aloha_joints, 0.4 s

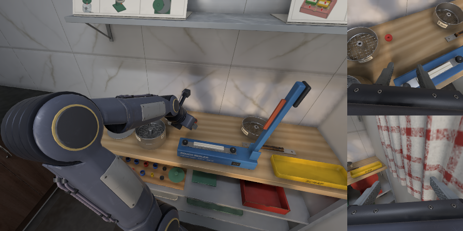R joints 69 -24 -23 124 64 84 60, 233 -433 1105, 96 9 -28, 9 -100 -1, 110. L joints 21 -12 -10 120 -2 26 153, 389 419 999, 63 10 -77, 17 -99 1, 50. Torso joints 444. Base. Head 52 40. Camera 23 67 1467, 47 60 -64, 79 -62 0
[0.372, -0.217, -0.167, 2.100, -0.037, 0.449, 2.665, 0.46, 1.197, -0.425, -0.404, 2.162, 1.122, 1.467, 1.046, 1.00, 0.444, 0.000, 0.000, 0.000, 0.904, 0.698]

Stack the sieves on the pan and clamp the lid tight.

[0.304, 0.027, -0.071, 1.943, -0.009, 0.402, 2.647, 0.46, 1.197, -0.425, -0.404, 2.162, 1.122, 1.467, 1.047, 1.00, 0.444, 0.000, 0.000, -0.001, 0.902, 0.698]
